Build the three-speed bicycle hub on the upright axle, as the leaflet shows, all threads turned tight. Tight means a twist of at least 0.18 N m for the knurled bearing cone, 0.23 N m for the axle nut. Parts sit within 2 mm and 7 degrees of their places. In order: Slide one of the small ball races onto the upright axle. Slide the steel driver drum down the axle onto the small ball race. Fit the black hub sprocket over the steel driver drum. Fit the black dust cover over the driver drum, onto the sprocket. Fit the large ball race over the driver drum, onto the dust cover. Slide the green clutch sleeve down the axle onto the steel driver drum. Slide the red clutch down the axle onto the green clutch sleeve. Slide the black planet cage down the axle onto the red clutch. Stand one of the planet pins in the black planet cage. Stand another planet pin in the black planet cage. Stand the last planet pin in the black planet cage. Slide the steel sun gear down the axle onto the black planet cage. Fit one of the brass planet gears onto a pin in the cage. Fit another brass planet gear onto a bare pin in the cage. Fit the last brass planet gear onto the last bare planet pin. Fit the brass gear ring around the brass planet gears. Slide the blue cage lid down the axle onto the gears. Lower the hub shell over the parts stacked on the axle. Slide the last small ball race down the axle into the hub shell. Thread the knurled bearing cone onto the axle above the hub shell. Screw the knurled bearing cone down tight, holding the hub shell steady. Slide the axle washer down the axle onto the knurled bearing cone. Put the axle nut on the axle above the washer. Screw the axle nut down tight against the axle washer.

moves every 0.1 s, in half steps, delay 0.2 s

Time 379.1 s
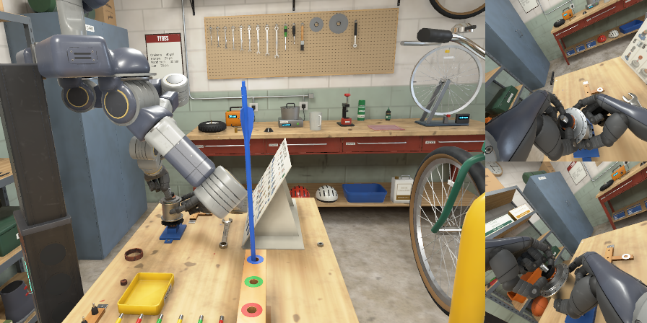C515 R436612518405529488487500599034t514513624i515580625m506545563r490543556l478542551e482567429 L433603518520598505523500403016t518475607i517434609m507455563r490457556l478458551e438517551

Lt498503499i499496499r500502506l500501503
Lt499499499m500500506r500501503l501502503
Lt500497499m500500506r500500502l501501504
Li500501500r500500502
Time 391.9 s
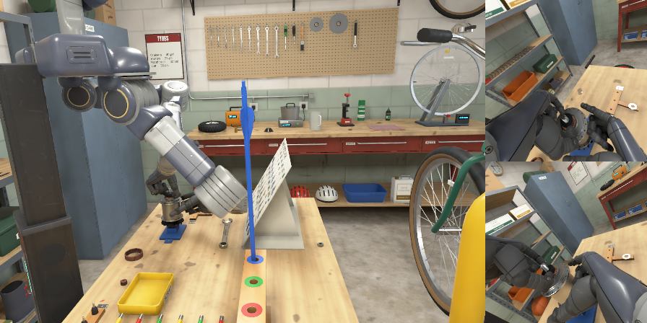C515 R436612518405529487487500599072t515487623i515606624m506543574r490540566l479539559e482567430 L433603517513598516578500437013t522473608i517435609m507455563r490457556l478458551e437523557

hold
hold
hold
hold
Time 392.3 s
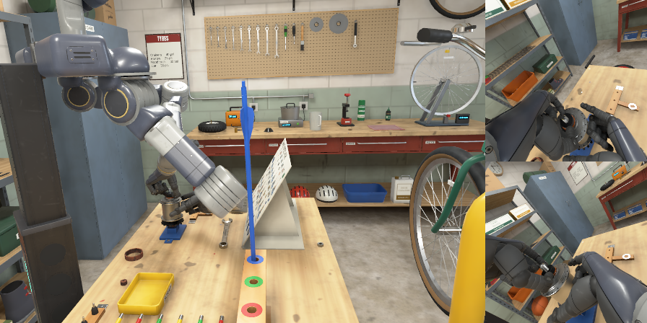C515 R436612518405529487487500599072t515487623i515606624m506543574r490540566l479539559e482567430 L433603517513598516578500437013t521473608i517435609m507455563r490457556l478458551e437523557

hold
hold
hold
hold
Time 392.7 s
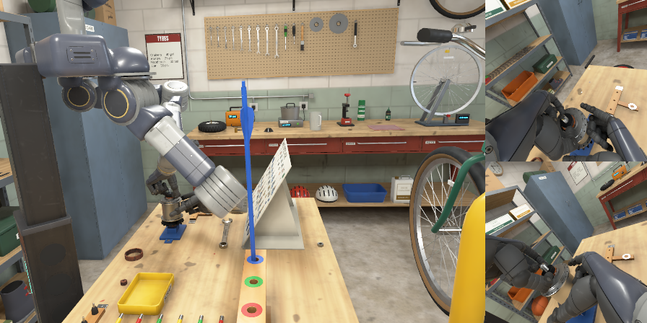C515 R436612518405529487487500599072t515487623i515606624m506543574r490540566l479539559e482567430 L433603517513598516578500437013t520473608i517435609m507455563r490457556l478458551e437523557

hold
hold
hold
hold
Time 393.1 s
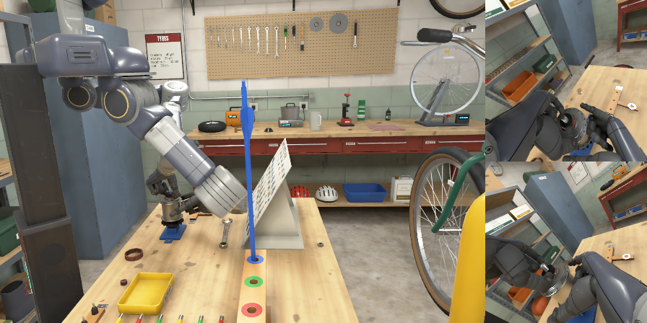C515 R436612518405529487487500599072t515487623i515606624m506543574r490540566l479539559e482567430 L433603518513598516578500437013t520473608i517435609m507455563r490457556l478458551e437523557

L498502503500502500500
hold
hold
hold
